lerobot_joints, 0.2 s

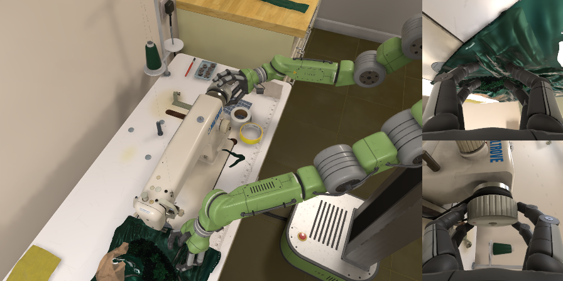R joints -8 15 3 65 103 -51 -74, 656 64 175, 60 79 -10, 15 1 99, 81, tips 18 -49 146, 18 48 147, -18 44 147, -18 -44 147. L joints 39 10 37 33 155 58 94, 524 597 25, 31 42 -85, -81 59 0, 46, tips 18 30 147, 18 -32 147, -18 -31 147, -18 31 147. Torso joints 803. Camera 324 780 963, 27 -52 -81, -89 -46 0
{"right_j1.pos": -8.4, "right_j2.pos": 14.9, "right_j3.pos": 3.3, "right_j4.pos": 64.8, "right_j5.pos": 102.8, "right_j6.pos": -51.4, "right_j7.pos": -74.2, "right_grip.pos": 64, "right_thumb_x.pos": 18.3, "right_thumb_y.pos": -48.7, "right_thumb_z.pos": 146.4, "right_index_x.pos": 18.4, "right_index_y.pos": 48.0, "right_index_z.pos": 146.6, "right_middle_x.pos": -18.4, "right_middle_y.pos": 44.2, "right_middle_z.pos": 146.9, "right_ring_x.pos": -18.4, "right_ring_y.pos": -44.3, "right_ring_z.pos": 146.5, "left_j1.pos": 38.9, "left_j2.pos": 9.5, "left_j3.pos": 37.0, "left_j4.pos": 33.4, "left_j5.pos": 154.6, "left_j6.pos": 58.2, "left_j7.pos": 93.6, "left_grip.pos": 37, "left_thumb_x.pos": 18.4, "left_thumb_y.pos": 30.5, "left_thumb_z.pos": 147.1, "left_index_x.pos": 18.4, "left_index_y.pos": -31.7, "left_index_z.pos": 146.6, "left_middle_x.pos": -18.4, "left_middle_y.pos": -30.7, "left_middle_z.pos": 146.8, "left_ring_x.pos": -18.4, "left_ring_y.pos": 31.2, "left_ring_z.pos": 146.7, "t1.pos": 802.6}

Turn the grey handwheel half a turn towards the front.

{"right_j1.pos": -8.8, "right_j2.pos": 21.5, "right_j3.pos": -4.0, "right_j4.pos": 54.4, "right_j5.pos": 128.5, "right_j6.pos": -56.3, "right_j7.pos": -109.2, "right_grip.pos": 52, "right_thumb_x.pos": 18.2, "right_thumb_y.pos": -19.5, "right_thumb_z.pos": 142.5, "right_index_x.pos": 18.4, "right_index_y.pos": 3.9, "right_index_z.pos": 136.6, "right_middle_x.pos": -18.4, "right_middle_y.pos": 5.4, "right_middle_z.pos": 137.7, "right_ring_x.pos": -18.4, "right_ring_y.pos": -3.3, "right_ring_z.pos": 136.4, "left_j1.pos": 38.9, "left_j2.pos": 10.6, "left_j3.pos": 35.3, "left_j4.pos": 32.4, "left_j5.pos": 154.9, "left_j6.pos": 56.6, "left_j7.pos": 94.5, "left_grip.pos": 41, "left_thumb_x.pos": 18.4, "left_thumb_y.pos": 31.0, "left_thumb_z.pos": 146.8, "left_index_x.pos": 18.4, "left_index_y.pos": -38.0, "left_index_z.pos": 148.4, "left_middle_x.pos": -18.4, "left_middle_y.pos": -30.5, "left_middle_z.pos": 146.9, "left_ring_x.pos": -18.4, "left_ring_y.pos": 30.5, "left_ring_z.pos": 146.9, "t1.pos": 805.9}
